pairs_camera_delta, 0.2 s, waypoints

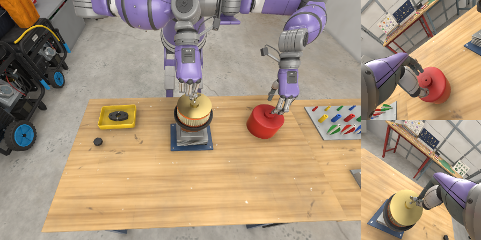R 32 -75 520, -1 63 77, 3 77 -63, 0, tips 15 39 124, 16 52 126, 6 44 63, -10 42 56. L 353 -58 661, -1 59 81, -4 -81 59, 50, tips 15 -14 124, 24 -79 125, 6 -79 125, -10 -40 66. Base. Camera 631, 1 -59 -81

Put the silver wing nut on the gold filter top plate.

R: position x=+0 y=+11 z=+13 rotation rx=+0.0 ry=+0.1 rz=+0.0 grip=+1 thumb thumb_x=+2 thumb_y=+12 thumb_z=-4 index index_x=+2 index_y=-12 index_z=-5 middle middle_x=+0 middle_y=+0 middle_z=+0 ring ring_x=+0 ring_y=+0 ring_z=+0 | L: position x=+0 y=+0 z=-1 rotation rx=-0.1 ry=+0.0 rz=+0.0 grip=+1 thumb thumb_x=+0 thumb_y=+0 thumb_z=+0 index index_x=+0 index_y=+0 index_z=+0 middle middle_x=+0 middle_y=+0 middle_z=+0 ring ring_x=+0 ring_y=+0 ring_z=+0 | base forward=+0 left=+0 turn_left=+0.0
